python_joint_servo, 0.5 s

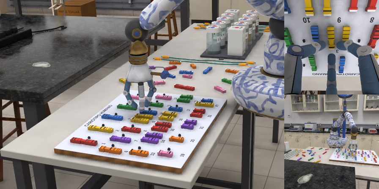R joints -51 44 -20 90 18 48 -36, 474 309 917, 1 0 -100, 50 86 0, 25, tips 0 -22 146, 17 10 146, -17 10 146. Torso joints 577. Base. Camera -128 1631 1506, 38 -85 -35, -92 -39 -5
arm.servo_j([-0.885, 0.768, -0.349, 1.579, 0.314, 0.846, -0.626])
arm.gripper.move(0.025)
arm.move_thumb(0.000, -0.022, 0.146)
arm.move_index(0.017, 0.010, 0.146)
arm.move_middle(-0.017, 0.010, 0.146)
torso.move(0.577)
base.move(0.000, 0.000, 0.000)

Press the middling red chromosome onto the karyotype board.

arm.servo_j([-0.884, 0.765, -0.350, 1.578, 0.312, 0.853, -0.625])
arm.gripper.move(0.041)
arm.move_thumb(0.000, -0.029, 0.146)
arm.move_index(0.024, 0.014, 0.146)
arm.move_middle(-0.024, 0.014, 0.146)
